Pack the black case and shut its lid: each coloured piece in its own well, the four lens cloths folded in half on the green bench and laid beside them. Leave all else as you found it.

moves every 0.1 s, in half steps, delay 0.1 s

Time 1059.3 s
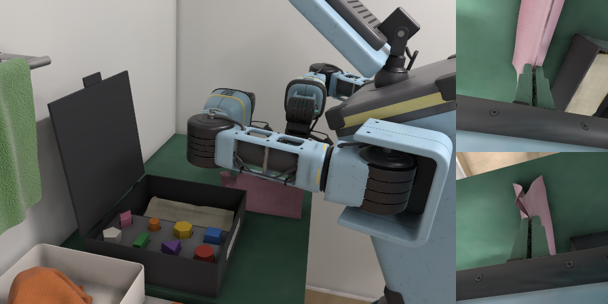C523 R554630508500600500478500402003e582569579 L512629516500600500478500403003e494574442

R499488489e491490491 L497488490
hold
hold
hold
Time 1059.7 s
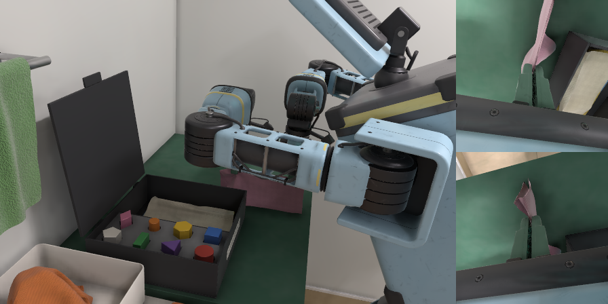C523 R553628506500600500478500402003e580568577 L512627515500600500478500403003e494573441

hold
L500500500
hold
hold
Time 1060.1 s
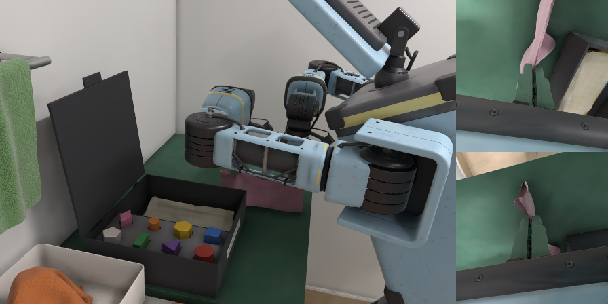C523 R553628506500600500478500402003e581568578 L512627515500600500478500403003e494573441

hold
hold
hold
hold
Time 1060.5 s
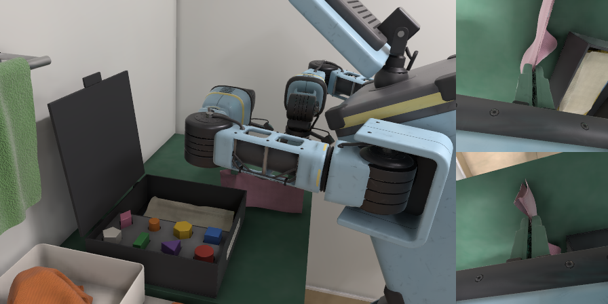C523 R553628506500600500478500402003e581568578 L512627515500600500478500403003e494573441

hold
hold
hold
hold
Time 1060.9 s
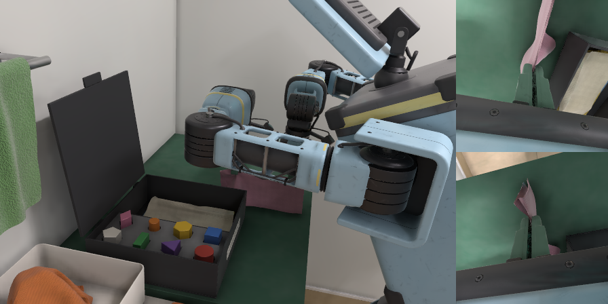C523 R553628506501600500478500402003e581568578 L512627515500600500478500403003e494573441

hold
hold
hold
hold
R501496497 L500496500
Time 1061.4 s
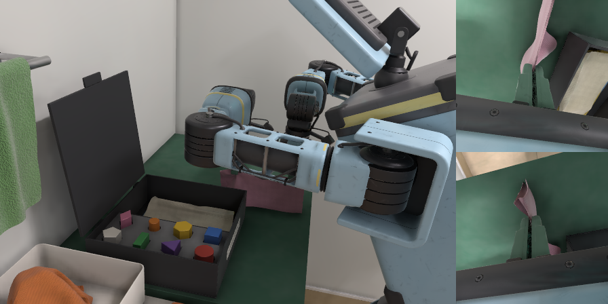C523 R553628506501600500478500402003e581568578 L512627515500600500478500403003e494573441

R501492497 L499492498
R499488498 L499486498
R499486498 L499484498
R498484496 L499484498
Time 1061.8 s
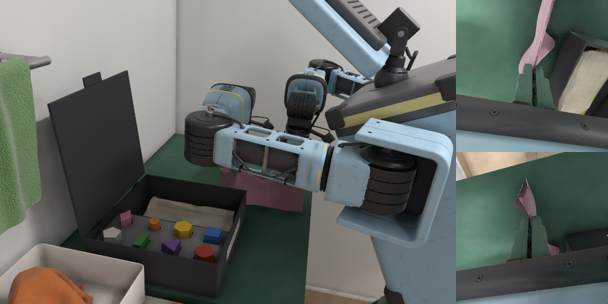C523 R553626506501600500478500402003e580566577 L512625515500600500478500403003e494572440

R500486496 L499486498
R501490497 L499488498
R499492498 L501492497
L500496500
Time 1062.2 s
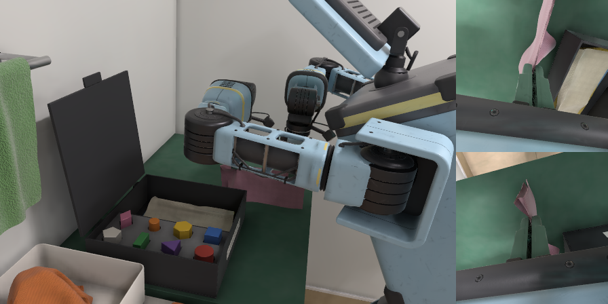C523 R553624505501600500478500402003e580565577 L512622514500600500478500403003e493571440

hold
hold
hold
hold
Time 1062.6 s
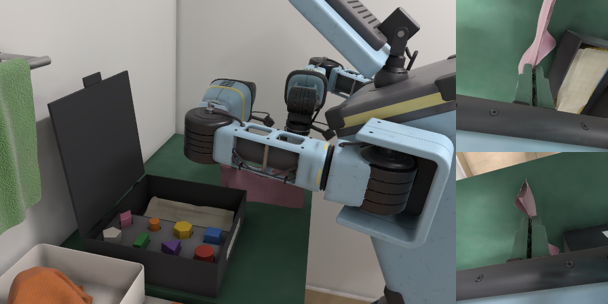C523 R553624505501600500478500402003e580565577 L512622514500600500478500403003e493570440

hold
R502504504 L501506502
R503510505499500503500 L502512504
R503518510 L502518508
R503522512 L503522512501500502500
R503524516 L505524515
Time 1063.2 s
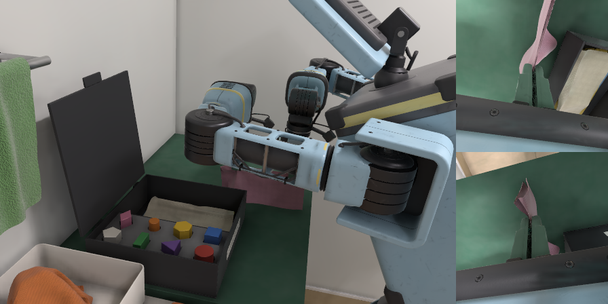C523 R553626507499600500478500402003e582567578 L512625516500600500478500403003e494572442

R504524518 L504522518
R505524520 L505522520
R504522522 L505522520
R504520522 L505522520e511504517
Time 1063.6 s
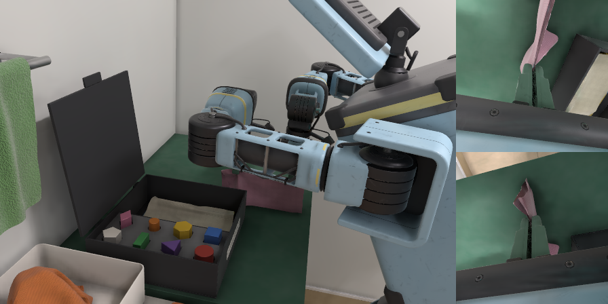C523 R554631511500600500478500402003e585571581 L514630520500600500478500403003e496575445

R504520522 L506520522
R506520522 L507520523
R506520522 L505522520
R505520520 L505520520
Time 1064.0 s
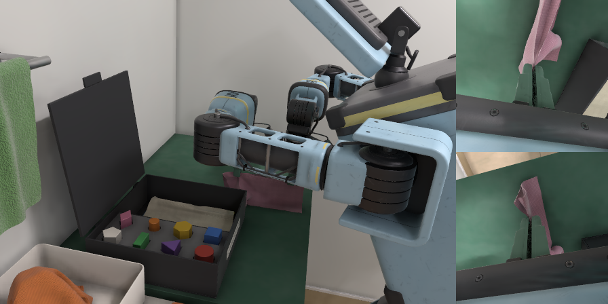C523 R555636515500600500478499402003e590573584 L515634524500600500478500402003e499577450

R504520522 L506520522
R504520522 L504520522
R506520522 L504520522
R506522522 L506520522
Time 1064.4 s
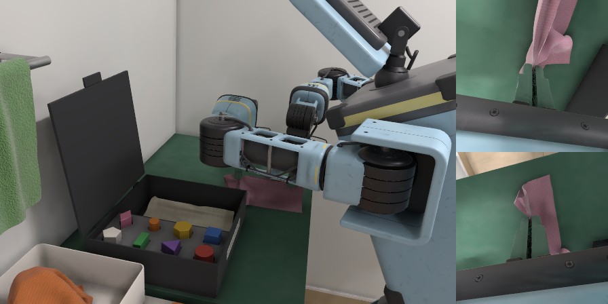C523 R556640520500600499478499402003e594576587 L515639529500600500478500402003e502579454

R506520522e517502507 L506520522
R504520522 L506520522
R504520522 L505520520
R506520522 L506520522
